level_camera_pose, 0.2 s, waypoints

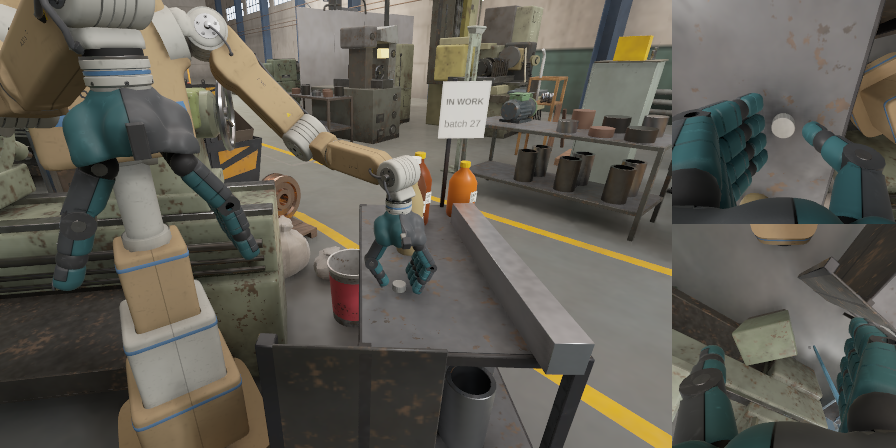R -214 201 384, 0 100 0, 86 0 52, 156, tips 0 -96 181, 43 93 184, 14 93 184, -14 93 184, -43 93 184. L 147 500 770, 5 100 -1, -100 5 -1, 49, tips 0 39 180, 43 -36 183, 14 -36 183, -14 -36 183, -43 -36 183. Camera 539, -1 42 91, 100 2 0
R447550346500600500586500552156t500500500i500500500m500500500r500500500l500500500 L537625443505600499400505499049t500500500i500500500m500500500r500500500l500500500

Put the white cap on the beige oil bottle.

L537626443505600499400505499050
